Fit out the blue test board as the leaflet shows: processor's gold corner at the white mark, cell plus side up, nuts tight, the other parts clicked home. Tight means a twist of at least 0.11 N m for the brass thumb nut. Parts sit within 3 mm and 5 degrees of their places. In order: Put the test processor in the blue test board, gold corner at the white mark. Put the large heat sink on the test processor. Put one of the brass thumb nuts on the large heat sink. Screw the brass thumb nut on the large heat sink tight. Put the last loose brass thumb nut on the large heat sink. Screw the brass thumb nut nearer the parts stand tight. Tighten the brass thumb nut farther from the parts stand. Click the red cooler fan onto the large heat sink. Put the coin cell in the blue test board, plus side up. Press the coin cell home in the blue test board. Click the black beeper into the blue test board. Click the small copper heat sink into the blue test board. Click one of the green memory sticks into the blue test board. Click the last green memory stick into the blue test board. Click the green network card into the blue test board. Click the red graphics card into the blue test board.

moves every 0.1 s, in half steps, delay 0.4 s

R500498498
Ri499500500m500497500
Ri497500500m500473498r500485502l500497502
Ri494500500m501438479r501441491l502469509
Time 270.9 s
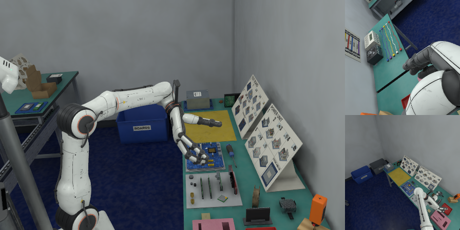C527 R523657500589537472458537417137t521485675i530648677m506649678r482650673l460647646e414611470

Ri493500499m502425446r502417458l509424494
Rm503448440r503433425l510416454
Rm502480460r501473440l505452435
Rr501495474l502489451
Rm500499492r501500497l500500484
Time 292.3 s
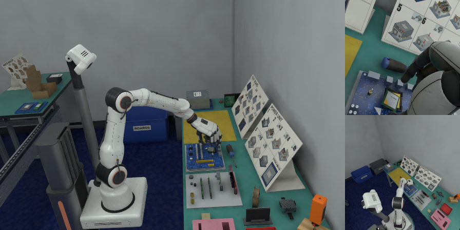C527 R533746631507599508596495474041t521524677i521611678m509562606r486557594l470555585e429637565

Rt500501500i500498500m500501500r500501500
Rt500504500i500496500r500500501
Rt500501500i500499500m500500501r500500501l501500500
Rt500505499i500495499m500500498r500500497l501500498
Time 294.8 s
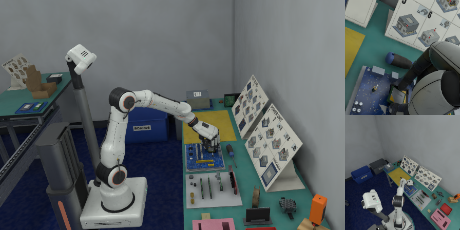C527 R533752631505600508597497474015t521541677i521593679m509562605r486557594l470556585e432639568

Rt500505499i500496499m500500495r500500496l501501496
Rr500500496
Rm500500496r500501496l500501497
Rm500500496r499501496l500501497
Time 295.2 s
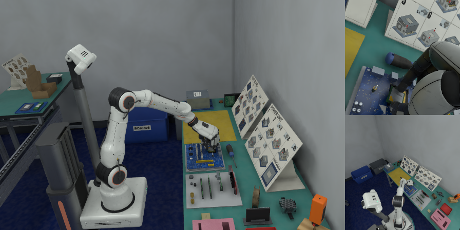C527 R533751631505600508597497474009t522544676i522587677m509561601r486557590l470556581e431639568

hold
Rm500501497r499502498l500501498
R500502498500494500500
R502502498500488500500
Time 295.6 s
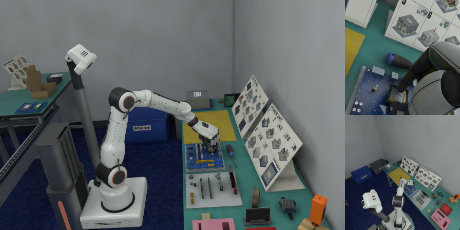C527 R533751632505600508597497474009t521544676i522587677m509562595r486558585l470558576e431639568

R502502498500486500500
R502502500500486500500
R502502500502486502500
R502502500502486502500
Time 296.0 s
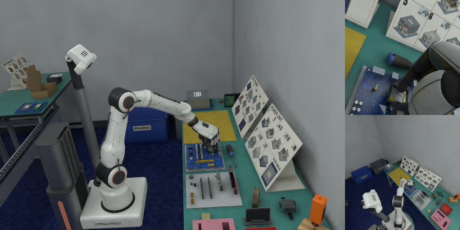C527 R533751631505600508597497477009t521544676i522587677m509563592r486559582l469559574e431639568

R502504498500486500500
R502504498500488500500
R502502498500492500500
hold
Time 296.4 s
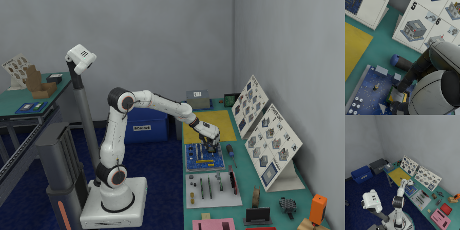C527 R534751632504600509599497487009t522545676i522586677m509563591r486559582l469559574e431638566

hold
R499502496500494500500
R501502496500488500500
R501502494502486500500
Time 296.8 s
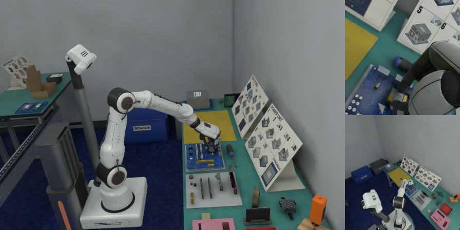C527 R535751632503600508600497495007t522546676i522585677m509563591r486559582l469559574e431638565

R501502494502488500500
hold
R499504496500498500500t500502500r500501499
hold
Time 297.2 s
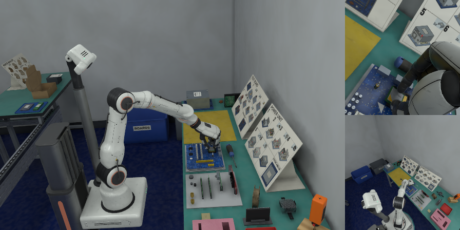C527 R535751632503600509600497501006t522547676i522585677m509563591r486559582l469559574e431638564

hold
R499504494500498500500
R500504492
R500504492500498500500
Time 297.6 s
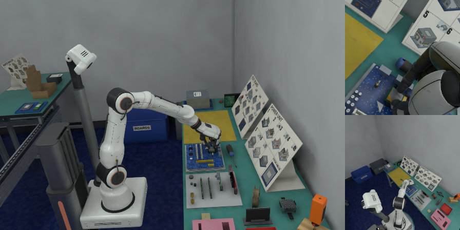C527 R535751631503600509600497505005t522548676i522585677m509563591r486560581l469559574e430637563

R500504492500498500500
R500504490500498500500
R500504490500498500500
R498504492
hold
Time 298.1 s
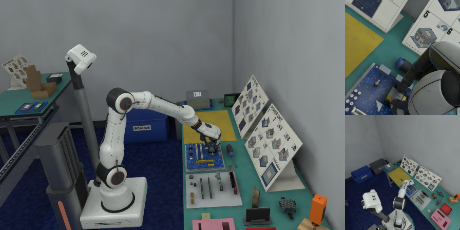C527 R535751631502600509600497506005t523548676i522585677m509563591r486560581l469559574e430637563

hold
R499504494498498500500
R498504492
R498504492500498500500
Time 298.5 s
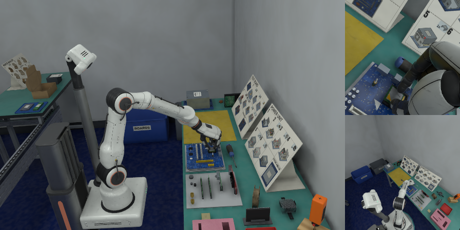C527 R535751630502600510600497508004t523548676i522585677m509563591r486560581l469559574e430637562

R498504492500498500500
R498504490500498500500
R498504490500498500500
hold
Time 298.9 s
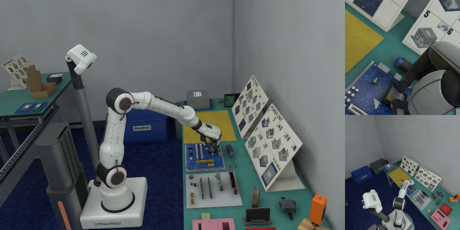C527 R535751629502600509600497509004t523549676i522585677m509563591r486560581l469559574e430637562

hold
R499502496
R499500496t498498500i500499500m500500503r500499502l501499502
R499496496t498493501i499505501m500499507r500496505l501497504
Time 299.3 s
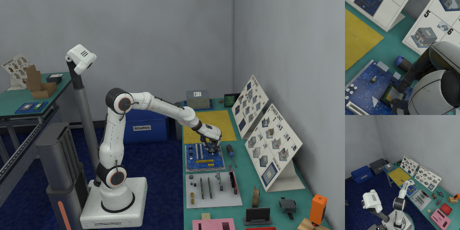C527 R535751628502600509599497510004t523549676i522585677m509563591r486560581l469559574e429637561

R499488496t498490501i499508501m500499512r500498506l501497508
R499472496t498490501i499507500r500499505l500499505
R500458498m499501507r500500503l500500503
R498454498t500499500i500501500r500500503l500500503
R498458500r500500503
R500474500r500500503l501500502
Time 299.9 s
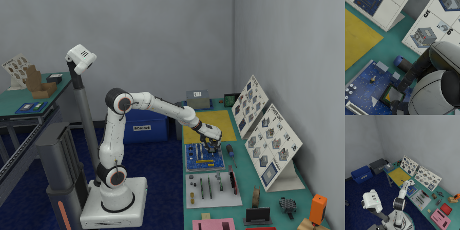C527 R535751628502600509599497510012t522543676i522591678m509561599r486557586l470556578e429636561

R500492498r500500503l501500501
hold
Rl500500501
R499494496t500496500i499503500
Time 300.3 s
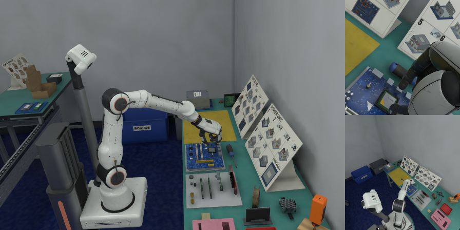C527 R535742628502600509599497510018t521539676i522595678m509562605r486557591l469556583e426635558

R504480489502500500500t500491500i499508500
R511466475504500499500t501486500i500513500
R525456445506502501500t500484500i500516500
R540454420509504502500t500483500i500517500
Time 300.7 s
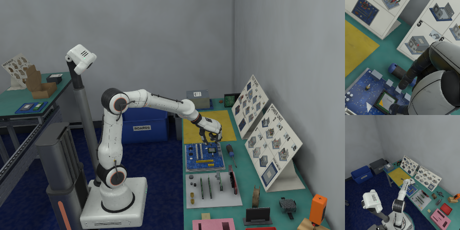C527 R535741628502600509599497510018t521539676i522595678m509562605r486557594l470556585e425635558

R550458401511504502500
R552468392508502500500
R555472388508502500500
R559476383508502500500
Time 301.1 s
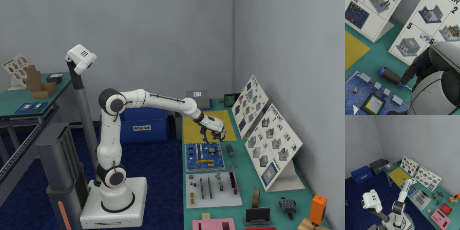C527 R539733620502599513600497509044t521522677i521611678m508562606r486557594l470556585e423634555

R557482387508504500500
R559484385506504501500
R557488385506502501500
R557490385508502498500
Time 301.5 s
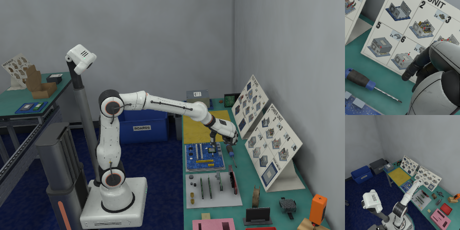C527 R551726597501598520600497508057t521513676i521620678m508562606r486557594l470556585e423634550

R559492383508504498500
R557494387506504501500
R557496387506504501500
R557498387508504498500
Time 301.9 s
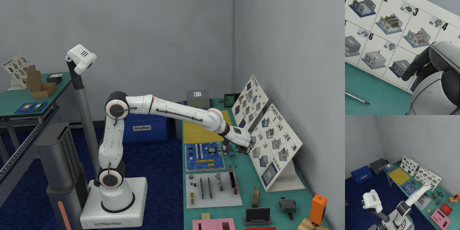C527 R564723573500596526600498506057t521513676i521620678m508562606r486557594l470556585e430635547

R557500387508504498500
R557502387508504500500
R559506387508504500500
R559510387508504498500
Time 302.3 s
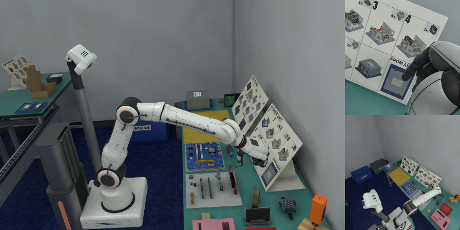C527 R577722548500595532600499504057t521513676i521620678m508562606r486557594l470556585e443640540

R556514398508504498500
R553516405508504500500
R548526420508504500500
R544536431508504498500
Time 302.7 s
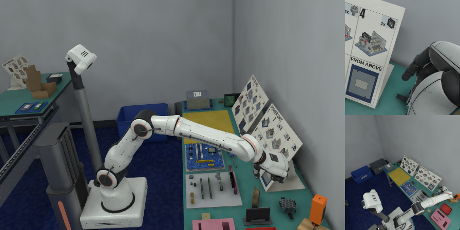C527 R591723524500592538600499502057t521513676i521620678m508562606r486557594l470556585e459651529

R533538454508504498500
R517538482
R507532505502502498500
R502516510
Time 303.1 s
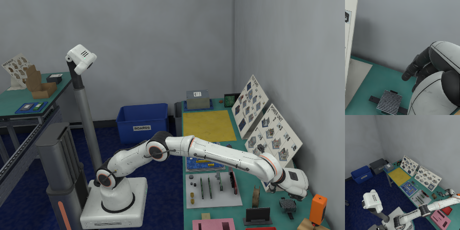C527 R602728504499590544600501500057t521513676i521620678m508562606r486557594l470556585e474670516

Rl501500500
hold
hold
R499504513492500502500
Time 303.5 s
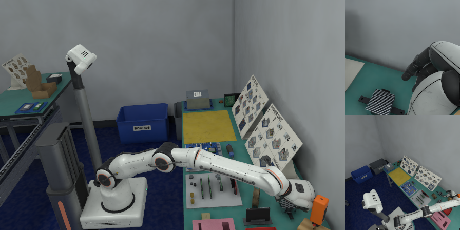C527 R606735501501589547600500499057t521513676i521620678m508562606r486557594l470556585e479680511

R500512529482498502500
R502516545472498502500
R502520549467500501500
R500530539477500499500
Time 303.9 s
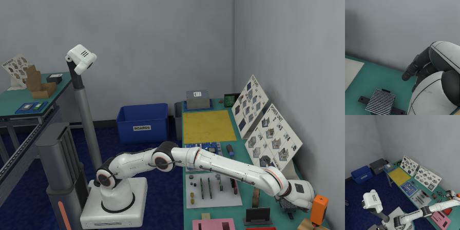C527 R606736501501589546600500498057t521513676i521620678m508562606r486557594l470556585e479680512

R499542523
R499544513
R499536513
R498526509
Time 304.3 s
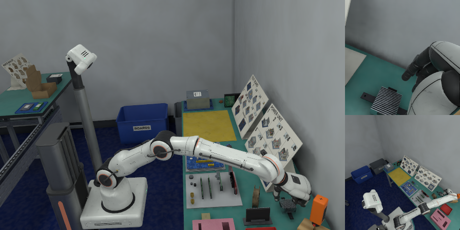C527 R607741509500596528600500499057t521513676i521620678m508562606r486557594l470556585e477672520

R497520507
hold
hold
R498498500
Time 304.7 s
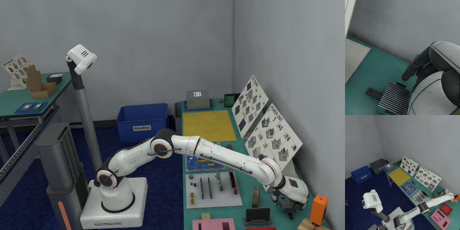C527 R607750511500596526600500499057t521513676i521620678m508562606r486557594l470556585e477671522

hold
hold
hold
hold
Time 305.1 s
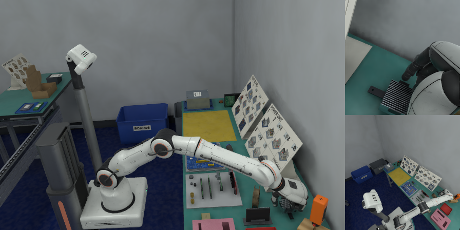C527 R607752512500596526600500499057t521513676i521620678m508562606r486557594l470556585e477671522

R498496500
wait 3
Rt500506500i500496500
hold
Rt500505500i500496500
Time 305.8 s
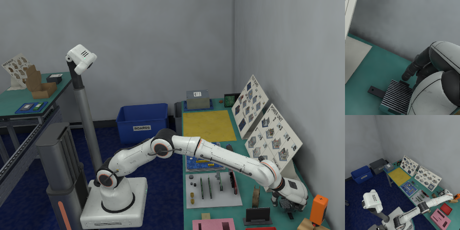C527 R607752512500596526600500499057t521513676i521620678m508562606r486557594l470556585e477671522

Rt500504500i500495500
Rt500504500i500495500
Rt500504500i500495500
Rt500504500i500495500
Rt500504500i500495500
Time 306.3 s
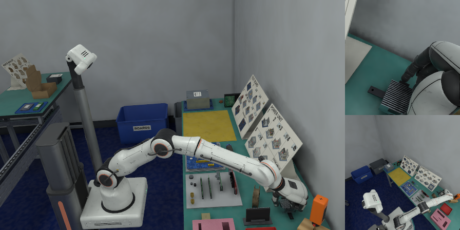C527 R607752512500596526600500499050t521518676i521616678m508562606r486557594l470556585e477671522

Rt500499500i500494500
Ri500494500
Rt501512499i501489498m500500498r500500498l500500498
Rt501526496i502477495m500499495r500500496l500500496
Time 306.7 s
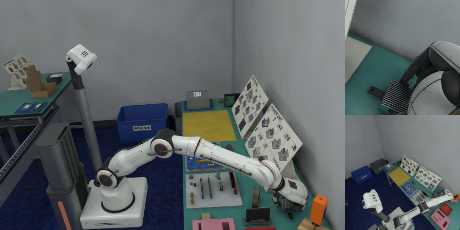C527 R607752512500596526600500499042t521523677i522610678m508562606r486557594l470556585e477671522

Rt503536492i504468491r500500496l501500496
Rm500500495r500500496l501501496
Rt503536492i504466491m501500495r500500496l501501496
R498488500m501500496r500501496
R498472500m500500496r500501496l500501497
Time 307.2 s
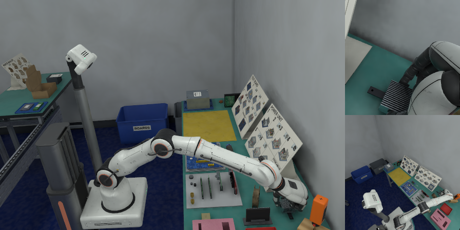C527 R607752512500596526600500499038t521524677i522605678m509562603r486557592l470556583e478671522

R496450501m500500496r500501496l500501497
R492434502499500496500m500500496r500501496l500501497
R476426503500500492500m500501496r499501497l500501497
R450420507499500488500
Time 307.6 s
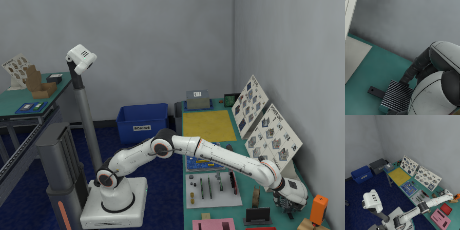C527 R607752512500596526600500499037t521525677i522604678m509561597r486557586l470557578e477671522

R431422511501500485500m500502498r499502498l500501498
R415430514501498484500
R405444514499498484500
R395452515501500484500m500500499r500502499
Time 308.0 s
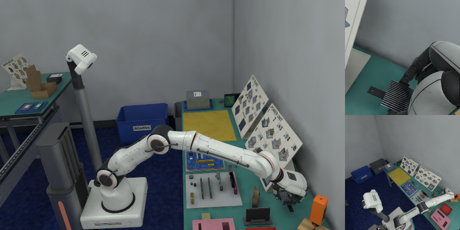C527 R605739512503596526600497499037t521525677i522604678m509562591r486558582l470558574e473664524

R387458516501498484500
R385466517501498485500
R381472516501498485500
R381482516501498485500
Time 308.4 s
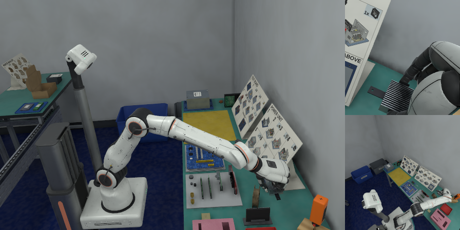C527 R588725515516595525599483499038t521525677i522604678m509564589r486560580l469559572e451646529

R383490515501498487500
R392502513502496489500
R406510510500496492500
R432514507501498496500
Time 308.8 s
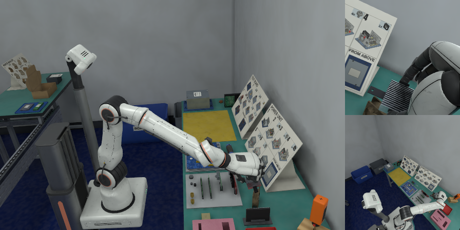C527 R564717518530592525595469498038t521525677i522604678m509564589r486561579l469559572e425635538

R462512502502498500500
R484508499
hold
R500500500500498502500
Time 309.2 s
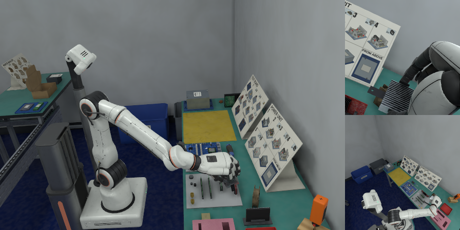C527 R541717521541588524591458498038t521525677i522604678m509564589r486561579l469559572e404633548

hold
hold
hold
hold
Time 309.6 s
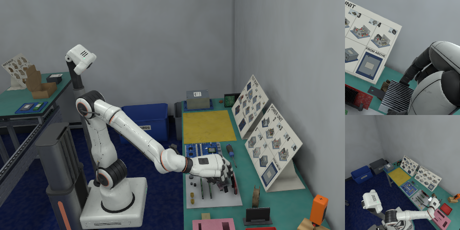C527 R536718521542588525590457498038t521525677i522604678m509564589r486561579l469559572e401633550

hold
R500498498
hold
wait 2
B500502500
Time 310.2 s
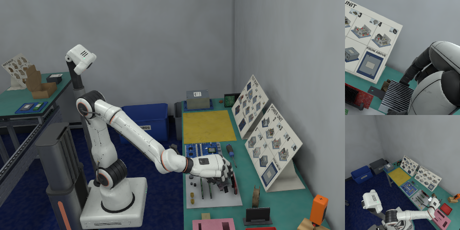C527 R536718521541588525591458499038t521525677i522604678m509564589r486561579l469559572e401633550

B499508500
B499516500
B498523500
B497530500
B496537500
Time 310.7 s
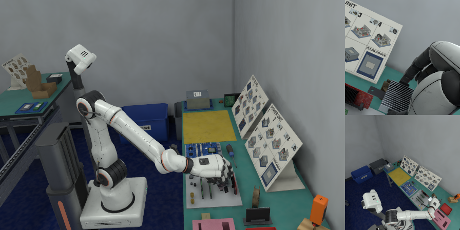C527 R536718522541588525591458499038t521525677i522604678m509564589r486561579l469559572e402633550

B496544500
B496550500
B496555500
B495559500
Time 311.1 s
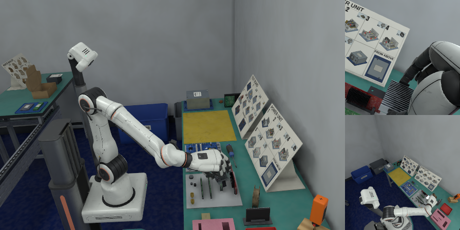C527 R535718533541588525591458499038t521525677i522604678m509564589r486561579l469559572e401633560

B494563499
B494566499
B494569500
B494570500
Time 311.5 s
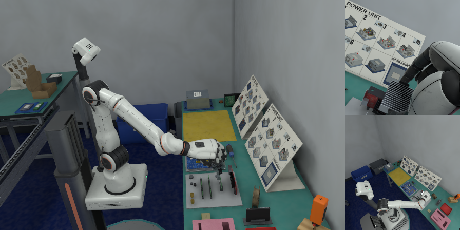C527 R533718556541588525591458499038t521525677i522604678m509564589r486561579l469559572e400633582

B494571500
B494569500
B494569500
B494567500
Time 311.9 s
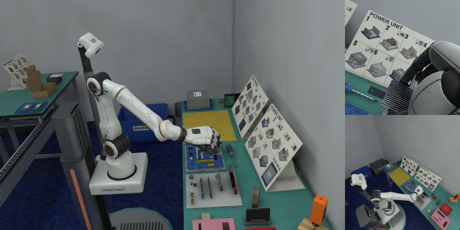C527 R531718585541588525591458499038t521525677i522604678m509564589r486561579l469559572e397633610

B495564500
B495560500
B495556500
B495550499
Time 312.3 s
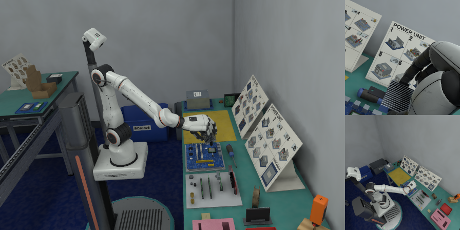C527 R529718616541588525591458499038t521525677i522604678m509564589r486561579l469559572e395633641

B496544499
B497538500
B498530500
B498523500
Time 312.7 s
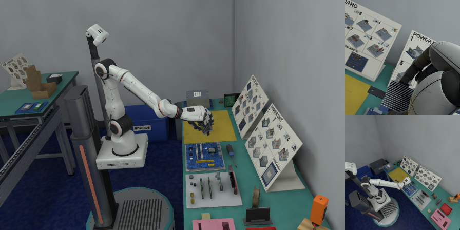C527 R528718642541588525591458499038t521525677i522604678m509564589r486561579l469559572e394633668

B499516500
B499508500
hold
hold
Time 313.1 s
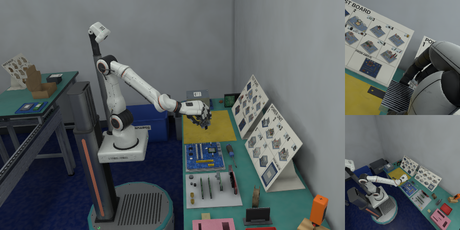C527 R527718657541588525591458499038t521525677i522604678m509564589r486561579l469559572e393633685

hold
hold
R503506485501500504500
R509514467500500508500
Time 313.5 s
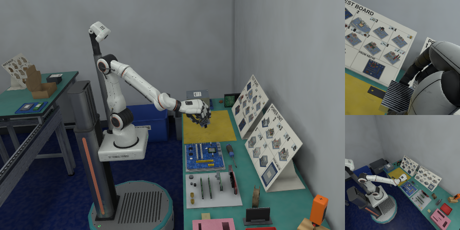C527 R526718660541588525591458499038t521525677i522604678m509564589r486561579l469559572e392633689

R520522442501500516500
R529526426501500524500
R535534408501500533500
R535538406500500537500
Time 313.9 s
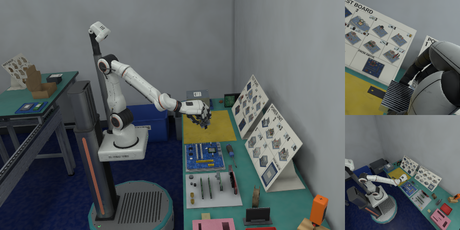C527 R527720657539589525592460499038t521525677i522604678m509564589r486561579l469559572e393633688

R531548418497502535500
R524554440498502529500
R513548466498500519500
R504534489497500507500
